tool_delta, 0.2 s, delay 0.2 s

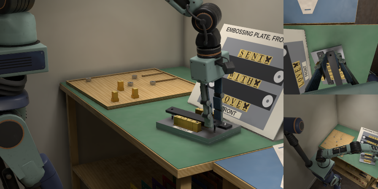R 192 432 1235, 10 99 11, -72 15 -68, 30. Base. Camera 498, 0 28 96, 100 2 0

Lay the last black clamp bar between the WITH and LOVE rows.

R501497508483500500470 B500500500
